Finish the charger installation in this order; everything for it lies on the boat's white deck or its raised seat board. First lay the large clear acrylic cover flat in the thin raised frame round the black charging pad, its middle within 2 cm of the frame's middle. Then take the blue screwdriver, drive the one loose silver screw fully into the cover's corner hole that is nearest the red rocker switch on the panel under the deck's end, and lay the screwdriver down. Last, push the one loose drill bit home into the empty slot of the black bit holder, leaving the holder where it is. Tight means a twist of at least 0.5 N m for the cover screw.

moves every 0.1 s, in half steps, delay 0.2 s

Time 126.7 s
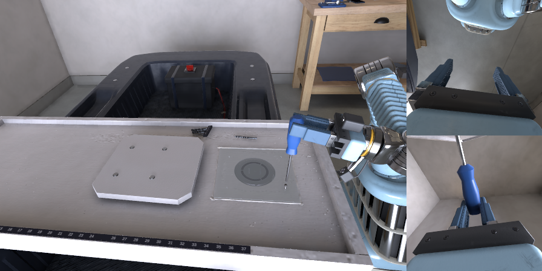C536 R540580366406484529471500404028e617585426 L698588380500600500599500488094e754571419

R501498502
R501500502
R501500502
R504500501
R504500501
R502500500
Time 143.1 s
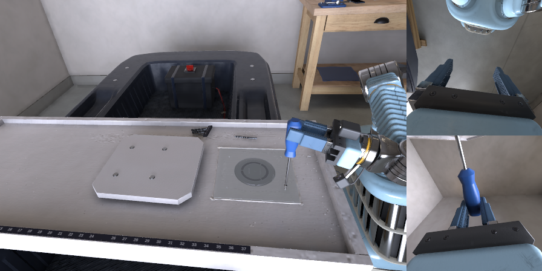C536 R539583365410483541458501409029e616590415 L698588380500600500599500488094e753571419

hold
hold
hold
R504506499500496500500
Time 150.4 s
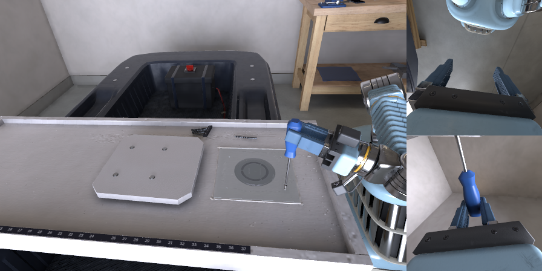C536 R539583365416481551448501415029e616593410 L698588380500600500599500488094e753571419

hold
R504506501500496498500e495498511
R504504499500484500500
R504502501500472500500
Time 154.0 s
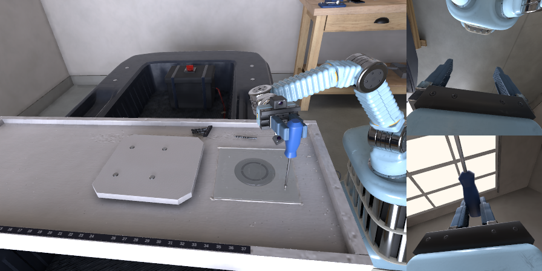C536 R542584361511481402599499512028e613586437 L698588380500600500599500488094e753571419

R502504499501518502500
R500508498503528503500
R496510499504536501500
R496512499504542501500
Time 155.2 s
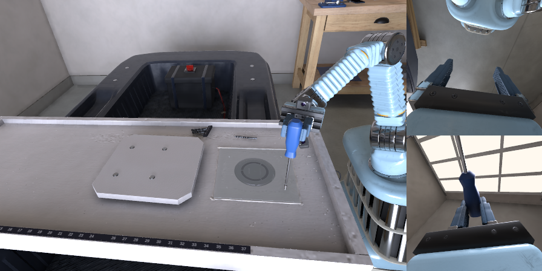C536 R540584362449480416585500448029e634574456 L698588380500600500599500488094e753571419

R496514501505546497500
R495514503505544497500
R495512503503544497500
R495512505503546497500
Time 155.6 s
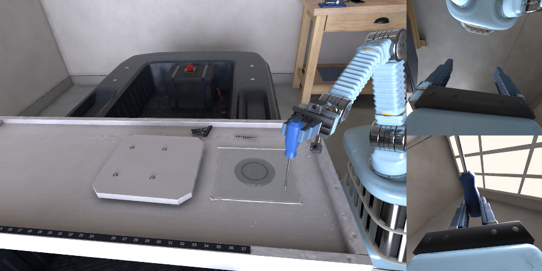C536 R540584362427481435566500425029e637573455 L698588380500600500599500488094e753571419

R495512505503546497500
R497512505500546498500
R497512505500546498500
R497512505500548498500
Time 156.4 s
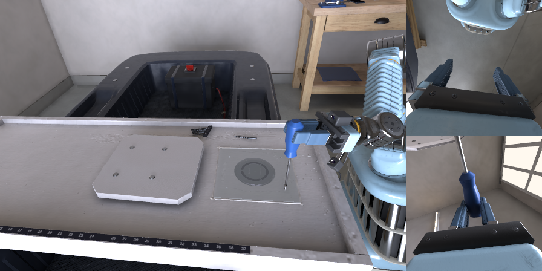C536 R539584364403481487513501401029e628576440 L698588380500600500599500488094e753571419

R500510506500548498500
R500508506500548498500e459540426
R503508505500546498500
R502508507499546498500
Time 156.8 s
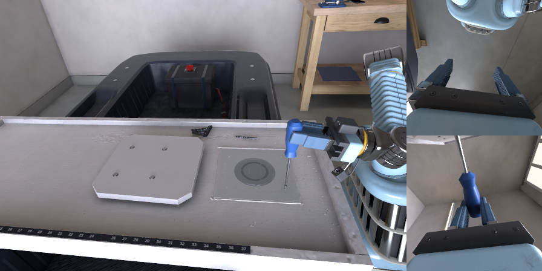C536 R539584364403481517483501401029e621582427 L698588380500600500599500488094e753571419

R505508505500546500500
R505508505500540500500
R503508503500532500500
R501508502499520498500
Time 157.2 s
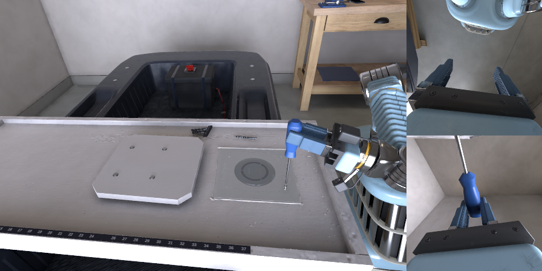C536 R539584365412481544455501410029e616590414 L698588380500600500599500488094e753571419

hold
hold
hold
R504506501500496500500
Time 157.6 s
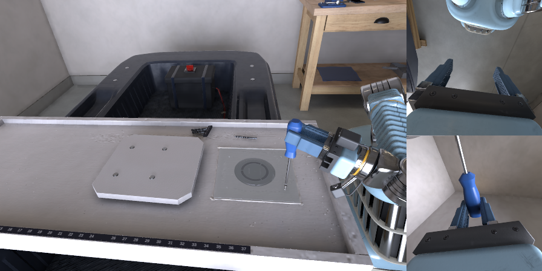C536 R539584365417481552447501415029e616593410 L698588380500600500599500488094e753571419

R504504501500484500500
R502502500498472500500
R500500500499464498500
R500500498500458498500
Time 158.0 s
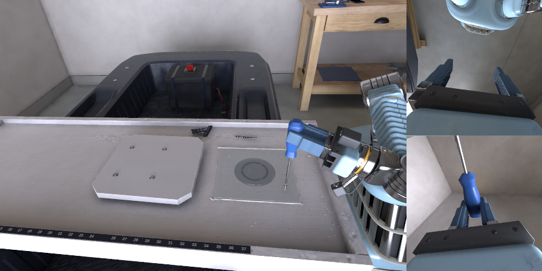C536 R539584365412480542457500410029e617589416 L698588380500600500599500488094e753571419

R502500499500456498500
R502500499500456498500
R500500498500456498500
R501500496500454498500
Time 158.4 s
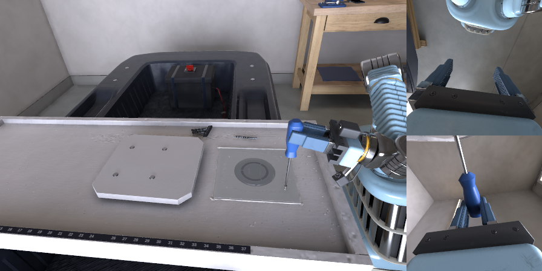C536 R539584365403480514486500401029e622581431 L698588380500600500599500488094e753571419

R503500497502454499500
R503500497502454499500
R503500497502454499500
R503500497500452498500
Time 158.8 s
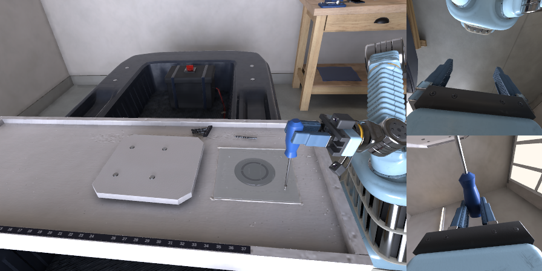C536 R539584364403480483517500402029e630575443 L698588380500600500599500488094e753571419

R503500497502452499500
R503500497502452499500
R505500497502452499500
R505500497502454499500
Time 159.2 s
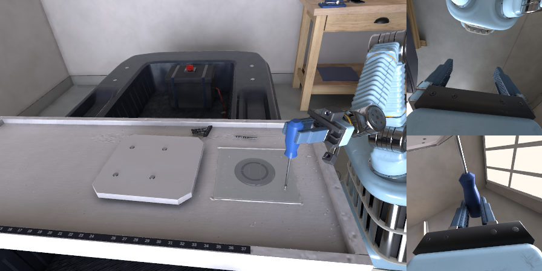C536 R539584363414480453548499412028e636573452 L698588380500600500599500488094e753571419

R505500497502454500500
R505500497502452500500
R505500497502452500500
R505498497504452501500
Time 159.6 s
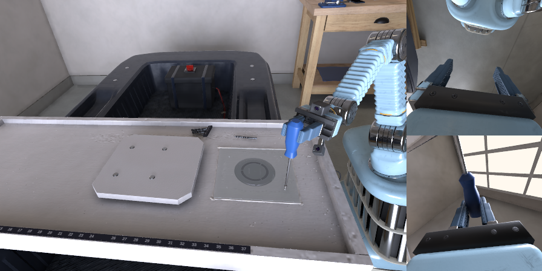C536 R540584362433481429573499432028e636573456 L698588380500600500599500488094e753571419

R507498496503452503500
R507498496501452502500
R507498498501452502500
R509498498501452502500
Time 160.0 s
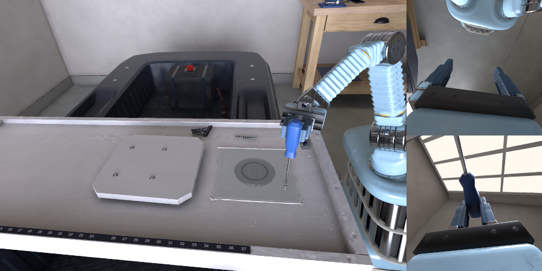C536 R540584362459481411591499458028e631575453 L698588380500600500599500488094e753571419

R509498498501452502500
R509498498501454502500
R507498498500454502500
R506498500500460502500
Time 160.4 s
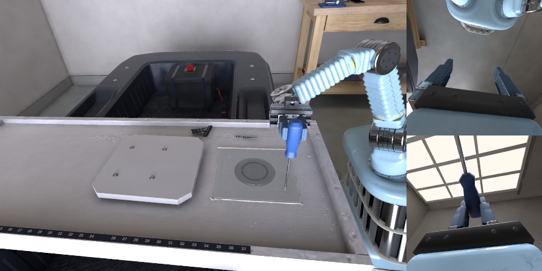C536 R541584361489481402599499489028e622579444 L698588380500600500599500488094e753571419

R506498500500468502500
R506498500499480504500
R506498500
hold
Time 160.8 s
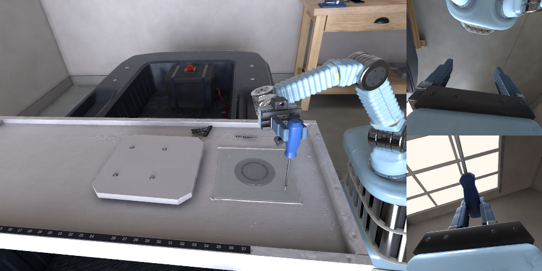C536 R542584361510481402599499511028e613585436 L698588380500600500599500488094e754571419

hold
hold
R502502499501508502500
R500504498501518502500
R498508500502528500500
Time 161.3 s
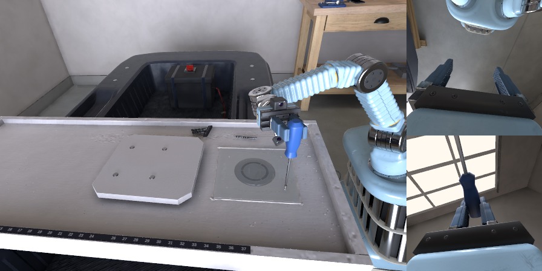C536 R542584361511481402599499511028e614585437 L698588380500600500599500488094e753571419

R496510499504536501500
R496512499504542501500
R496512501504544501500
R496512501506544500500
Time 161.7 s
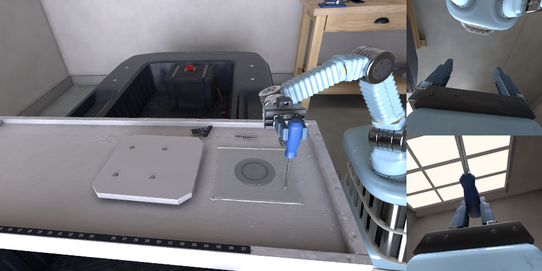C536 R541584361490480402599500490028e623579444 L698588380500600500599500488094e753571419

R496512501506544500500
R496512501506546500500
R495512503504546499500
R495512503505546497500
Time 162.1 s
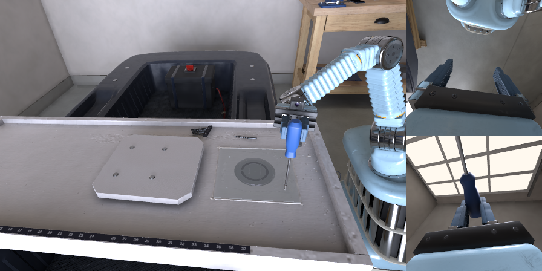C536 R540584362462480410592500461029e631575453 L698588380500600500599500488094e753571419

R495512503505544497500
R498514501505544497500
R497512503505544497500
R495512503505546497500
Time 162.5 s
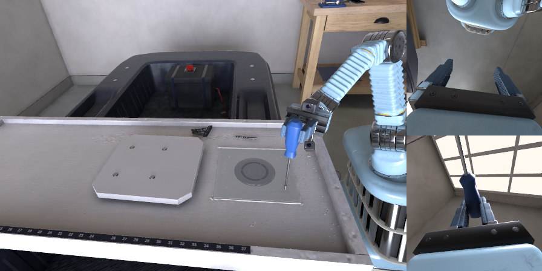C536 R540585362437481425577500436029e635574456 L698588380500600500599500488094e753571419

R495512503503546497500
R495512505502546499500
R495512505502546499500
R495512505502546499500
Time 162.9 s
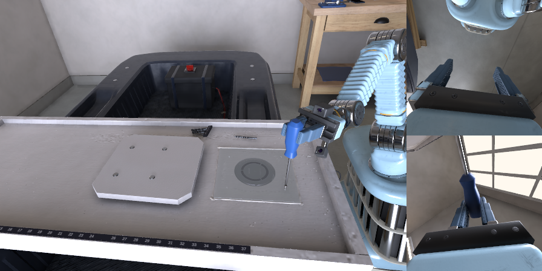C536 R539585363418481446555500416029e636573453 L698588380500600500599500488094e753571419

R497510505500546498500
R497510505500548498500
R497510505500548498500
R499510506500546498500
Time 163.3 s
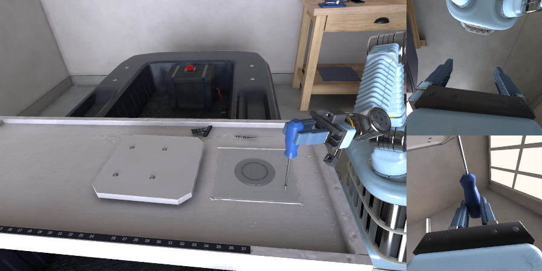C536 R539585363406481472528500404029e631575445 L698588380500600500599500488094e753571419

R499510506500546498500
R500510506500546498500
R500508506500548498500
R500508506500548498500e461540426
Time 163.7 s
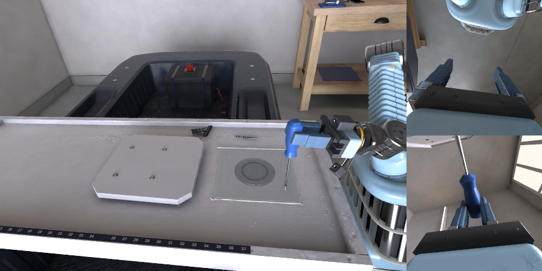C536 R539585364402481502498501400029e625579434 L698588380500600500599500488094e753571419

R503508505500546498500e461544424
R502508507500546498500
R503506505500546500500
R505506505500540500500
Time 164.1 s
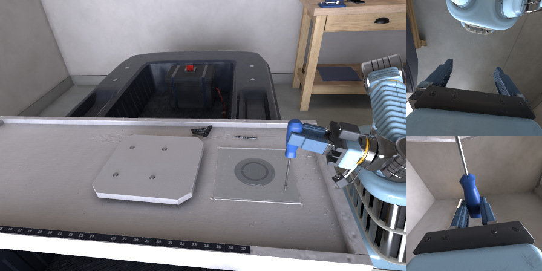C536 R539585365407481530469501405029e618586420 L698588380500600500599500488094e753571419

R505506505500532500500
R503506505498520500500
hold
R502506500500506498500
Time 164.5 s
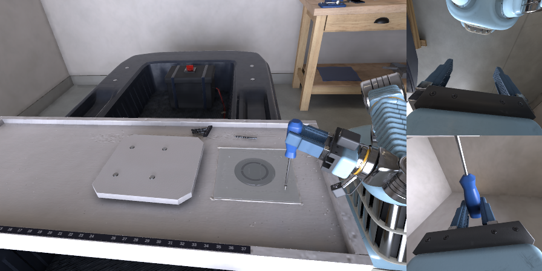C536 R539585366416481551448501415029e616593410 L698588380500600500599500488094e753571419

hold
hold
hold
R503506503498494500500
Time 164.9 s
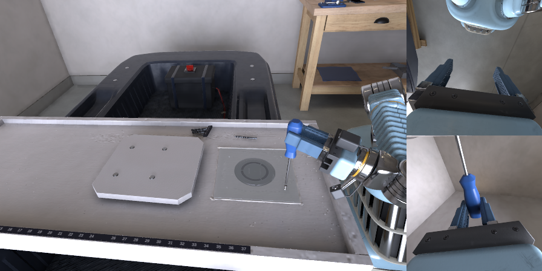C536 R539585365417481552446501416029e616593410 L698588380500600500599500488094e753571419

R504502501498484500500
R502502500498472500500
R500500498500464498500
R500500498500458498500
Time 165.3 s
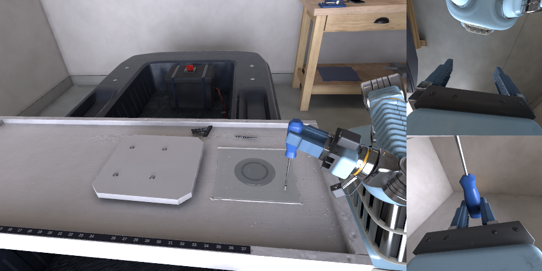C536 R539585365413480545454500411029e617589416 L698588380500600500599500488094e753571419

R500500498500456498500
R502500499500456498500
R502500499500456498500
R501500496500454498500
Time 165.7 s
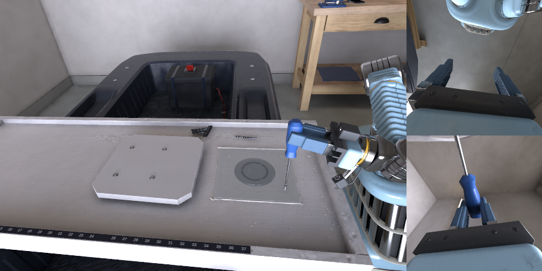C536 R539585365403480517483500402029e622581431 L698588380500600500599500488094e753571419

R501500496502454499500
R503500497502454499500
R503500497502452499500
R503500497502452499500
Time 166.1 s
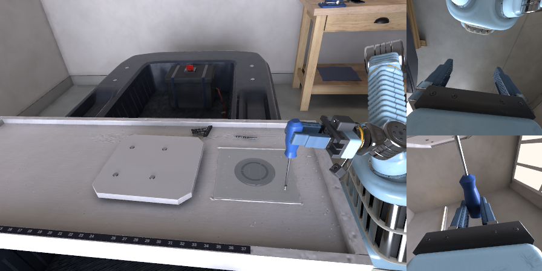C536 R539585364403480487513500401029e630575443 L698588380500600500599500488094e753571419

R503500497502454499500
R505500497502452499500
R505500497502452499500
R505500497502452499500
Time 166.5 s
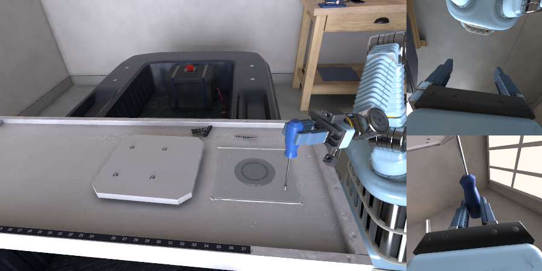C536 R539585363412480457544499410028e636573452 L698588380500600500599500488094e753571419

R505500497502454500500
R505500497502454500500
R505500497502452500500
R505500497502452500500
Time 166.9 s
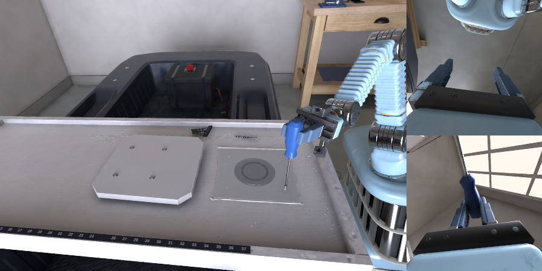C536 R540585362430480431570499429028e636573456 L698588380500600500599500488094e753571419

R507500496502452500500
R507500496503452503500
R507498496503450503500
R509498498501452502500
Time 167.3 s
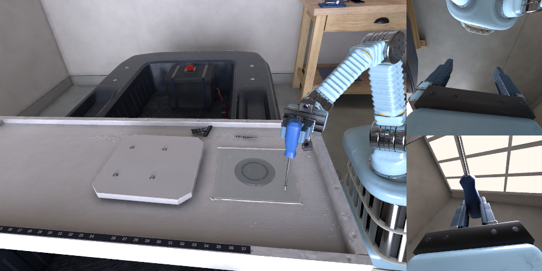C536 R540585362455481413589499454028e631575453 L698588380500600500599500488094e753571419

R509498498501452502500
R509498498501452502500
R509498498501452502500
R508498500499460504500
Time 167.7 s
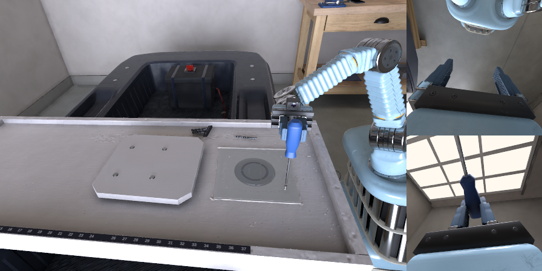C536 R541585362485481403599499485028e622579444 L698588380500600500599500488094e753571419

R506498500499468504500
R506498500500480502500
hold
hold
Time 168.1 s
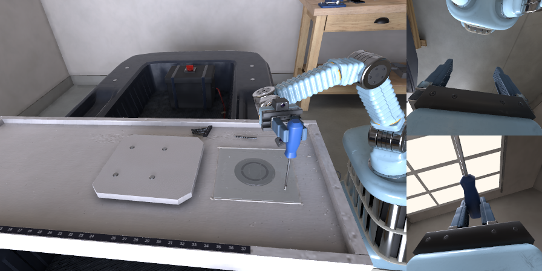C536 R542585361509481402600499510028e613585436 L698588380500600500599500488094e754571419

hold
R502502499501508502500
R500504498501518502500
R498508500501528502500
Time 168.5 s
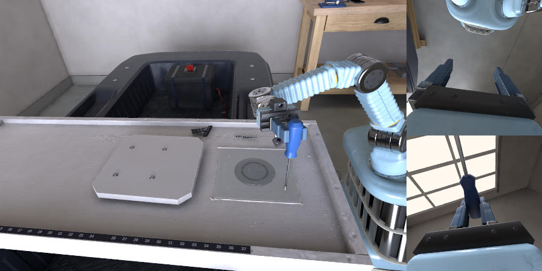C536 R542585361511481402599499511028e614585437 L698588380500600500599500488094e753571419

R496510499504536501500
R496512499504542501500
R496512501504544499500
R496512501506544500500
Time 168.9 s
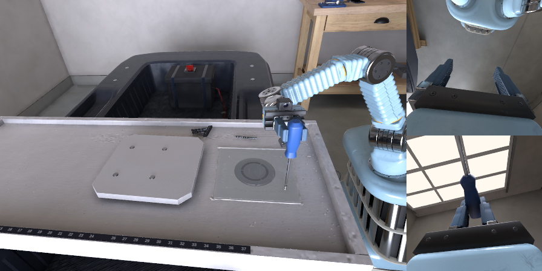C536 R541585361490480403599500490028e622579444 L698588380500600500599500488094e753571419

R496512501506546500500
R496512501506546500500
R495512503504544499500
R495514503505544497500
